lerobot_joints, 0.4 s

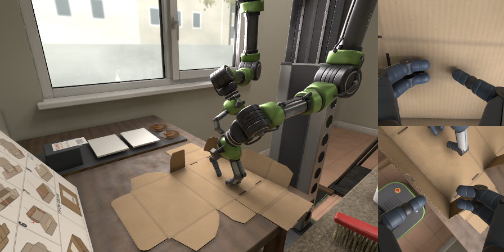R joints -21 -16 112 34 -95 47, 375 -34 102, 42 22 -88, 80 -54 25, 45, tips 0 -32 129, 12 31 130, -12 31 131. L joints -12 4 77 41 -69 89, 496 70 4, 13 0 -99, 2 -100 0, 33, tips 0 26 129, 12 -25 131, -12 -24 130. Torso joints 746. Base. Camera 926 486 410, -54 -77 -34, -82 58 -2
{"right_j1.pos": -21.1, "right_j2.pos": -16.3, "right_j3.pos": 112.4, "right_j4.pos": 33.7, "right_j5.pos": -94.7, "right_j6.pos": 46.9, "right_grip.pos": 36, "right_thumb_x.pos": 0.0, "right_thumb_y.pos": -31.8, "right_thumb_z.pos": 129.4, "right_index_x.pos": 11.5, "right_index_y.pos": 30.8, "right_index_z.pos": 130.5, "right_middle_x.pos": -11.5, "right_middle_y.pos": 30.7, "right_middle_z.pos": 130.6, "left_j1.pos": -11.7, "left_j2.pos": 3.6, "left_j3.pos": 77.5, "left_j4.pos": 40.6, "left_j5.pos": -69.1, "left_j6.pos": 88.9, "left_grip.pos": 26, "left_thumb_x.pos": 0.0, "left_thumb_y.pos": 25.7, "left_thumb_z.pos": 129.3, "left_index_x.pos": 11.5, "left_index_y.pos": -25.0, "left_index_z.pos": 130.9, "left_middle_x.pos": -11.5, "left_middle_y.pos": -24.5, "left_middle_z.pos": 130.3, "t1.pos": 745.7, "forward.pos": 0.0, "left.pos": 0.0, "turn_left.pos": 0.0}

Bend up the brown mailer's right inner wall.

{"right_j1.pos": -21.0, "right_j2.pos": -16.1, "right_j3.pos": 112.4, "right_j4.pos": 33.7, "right_j5.pos": -95.0, "right_j6.pos": 46.8, "right_grip.pos": 36, "right_thumb_x.pos": 0.0, "right_thumb_y.pos": -32.2, "right_thumb_z.pos": 129.4, "right_index_x.pos": 11.5, "right_index_y.pos": 31.1, "right_index_z.pos": 130.5, "right_middle_x.pos": -11.5, "right_middle_y.pos": 30.9, "right_middle_z.pos": 130.3, "left_j1.pos": -11.4, "left_j2.pos": 3.4, "left_j3.pos": 76.2, "left_j4.pos": 41.2, "left_j5.pos": -68.2, "left_j6.pos": 87.8, "left_grip.pos": 29, "left_thumb_x.pos": 0.0, "left_thumb_y.pos": 26.4, "left_thumb_z.pos": 129.6, "left_index_x.pos": 11.5, "left_index_y.pos": -24.8, "left_index_z.pos": 130.7, "left_middle_x.pos": -11.5, "left_middle_y.pos": -30.2, "left_middle_z.pos": 135.3, "t1.pos": 745.0, "forward.pos": 0.0, "left.pos": 0.1, "turn_left.pos": 0.0}
